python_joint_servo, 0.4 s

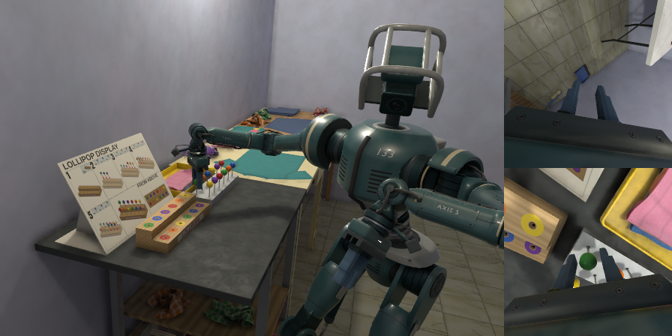R joints -20 70 35 85 -110 101 -8, 310 -623 79, -1 0 -100, -14 -99 0, 40. L joints 96 65 -91 141 61 -83 -12, 409 217 182, 57 0 -82, 82 1 57, 28. Torso joints 355. Base. Camera 998 666 659, -56 -76 -33, -82 57 7
right.servo_j([-0.355, 1.225, 0.607, 1.490, -1.916, 1.771, -0.138])
right.gripper.move(0.040)
left.servo_j([1.670, 1.142, -1.581, 2.460, 1.066, -1.441, -0.210])
left.gripper.move(0.028)
torso.move(0.355)
base.move(0.000, 0.000, 0.000)

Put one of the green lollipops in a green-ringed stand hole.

right.servo_j([-0.353, 1.226, 0.603, 1.488, -1.915, 1.770, -0.138])
right.gripper.move(0.031)
